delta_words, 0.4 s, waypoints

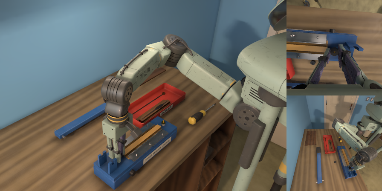R -53 701 674, 0 100 0, -60 0 -80, 22. Base. Camera 793, 2 57 82, 100 -4 0

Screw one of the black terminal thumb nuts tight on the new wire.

R left 1 up 1 near 1 cw 30 close 22 B500500500
